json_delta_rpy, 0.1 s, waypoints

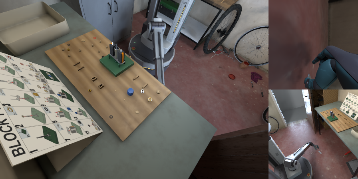R 637 318 26, 2 -69 -72, 100 5 -2, 27, tips 15 16 122, 15 79 123, 7 37 86, -9 31 79, -18 32 70. Base. Camera 1249 442 1325, -46 -21 -86, -57 82 11

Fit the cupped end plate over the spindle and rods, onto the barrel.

{"arm": {"position": {"x": -0.3, "y": -10.5, "z": 10.0}, "rotation": {"roll": 7.6, "pitch": -0.1, "yaw": -0.6}, "thumb": {"thumb_x": 0.0, "thumb_y": -0.2, "thumb_z": 0.0}, "index": {"index_x": 0.0, "index_y": 0.2, "index_z": -0.4}, "middle": {"middle_x": -0.1, "middle_y": -0.9, "middle_z": -1.1}, "ring": {"ring_x": 0.0, "ring_y": -0.1, "ring_z": -0.7}, "little": {"little_x": 0.6, "little_y": -0.2, "little_z": -0.4}}, "base": {"forward": -0.4, "left": -0.4, "turn_left": 0.0}}
